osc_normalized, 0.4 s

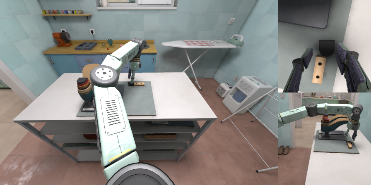R 872 75 925, -5 20 -98, 98 20 -1, 54. Camera 240 2 1342, 75 2 -66, 2 -100 0

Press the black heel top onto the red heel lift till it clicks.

[0.015, 0.014, -0.011, -0.001, -0.003, 0.004, 0.10]
